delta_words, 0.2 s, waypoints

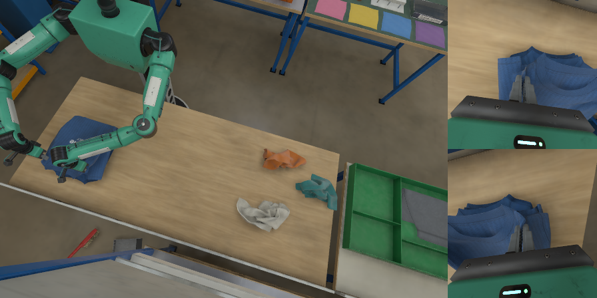R -844 1188 403, 5 100 -2, -96 6 28, 4. L -641 1187 341, -6 100 1, -96 -6 28, 4. Base. Camera 2123, 7 93 37, 100 -8 0

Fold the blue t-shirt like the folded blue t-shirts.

R right 1 up 21 away 5 tipnear 1 tipright 2 open 2 L right 2 up 22 away 5 tipaway 1 tipleft 2 close 4 B500500500
